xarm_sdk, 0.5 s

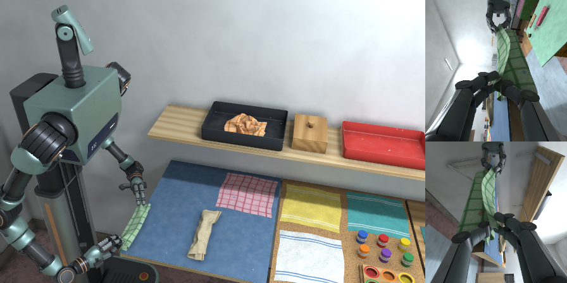R 186 -117 801, 50 86 -4, 7 0 100, 0, tips 0 -7 146, 12 4 148, -12 2 146. L 185 103 801, 50 -87 -4, -7 0 -100, 0, tips 0 5 146, 12 -4 147, -12 -2 148. Base. Camera 754 -1015 1975, -18 80 -56, 97 23 2
right.set_servo_cartesian([185.5, -116.6, 801.1, 92.1, -3.6, 149.7])
right.set_gripper_position(0)
right.move_thumb(0.0, -7.3, 146.1)
right.move_index(11.5, 4.2, 147.5)
right.move_middle(-11.5, 1.5, 146.5)
left.set_servo_cartesian([184.9, 103.1, 800.7, -92.0, -3.5, -149.8])
left.set_gripper_position(0)
left.move_thumb(0.0, 5.5, 145.9)
left.move_index(11.5, -3.5, 146.8)
left.move_middle(-11.5, -2.2, 147.5)
base.move(0.0, 0.0, 0.0)

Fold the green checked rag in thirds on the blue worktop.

right.set_servo_cartesian([202.3, -116.7, 830.2, 92.1, -3.6, 149.7])
right.move_thumb(0.0, 10.4, 136.1)
right.move_index(11.5, -11.0, 140.1)
right.move_middle(-11.5, -10.4, 139.7)
left.set_servo_cartesian([200.9, 102.7, 829.6, -92.0, -3.5, -149.8])
left.move_thumb(0.0, -12.2, 136.5)
left.move_index(11.5, 9.4, 140.4)
left.move_middle(-11.5, 12.8, 140.0)
